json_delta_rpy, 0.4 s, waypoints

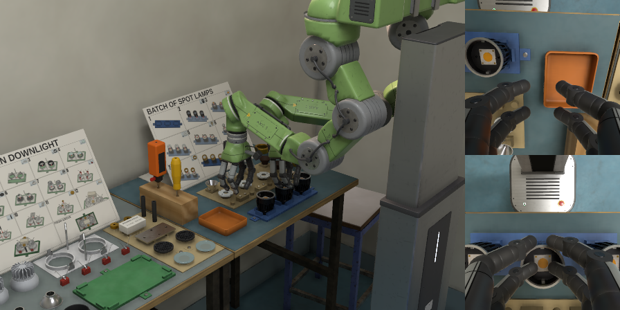R 333 2 79, -26 -1 -97, -2 100 0, 10, tips 18 -14 146, 18 12 146, -18 14 147, -18 -14 147. L 391 186 115, 0 0 -100, 0 100 0, 29, tips 18 23 147, 18 -23 147, -18 -23 147, -18 23 147. Base. Camera -807 1560 995, 61 -69 -39, -75 -66 0

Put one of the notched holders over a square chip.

{"right": {"position": {"x": 0.2, "y": -0.3, "z": 4.5}, "grip": 0.16, "thumb": {"thumb_x": 0.0, "thumb_y": -6.3, "thumb_z": 0.4}, "index": {"index_x": 0.0, "index_y": 7.6, "index_z": 0.5}, "middle": {"middle_x": 0.0, "middle_y": 6.1, "middle_z": 0.1}, "ring": {"ring_x": 0.0, "ring_y": -6.3, "ring_z": 0.0}}, "left": {"position": {"x": 0.0, "y": -0.1, "z": 0.0}, "thumb": {"thumb_x": 0.0, "thumb_y": -0.4, "thumb_z": -0.6}, "index": {"index_x": 0.0, "index_y": -0.4, "index_z": 0.1}, "middle": {"middle_x": 0.0, "middle_y": -0.1, "middle_z": 0.1}, "ring": {"ring_x": 0.0, "ring_y": 0.4, "ring_z": 0.1}}}
